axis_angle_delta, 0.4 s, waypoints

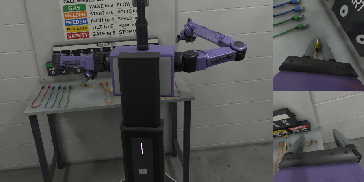R 555 -224 1109, 79 18 -59, 23 -97 0, 94. L 468 507 839, 23 66 -71, 94 -33 0, 30. Base. Camera -1446 -211 1628, 90 16 -41, 15 -99 -6

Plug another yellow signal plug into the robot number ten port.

right position: 0.0 0.0 0.0
left position: 0.4 1.0 -1.9; rotation: 1.00 -0.05 -0.03 0.4
base: 0.0 0.0 0.0
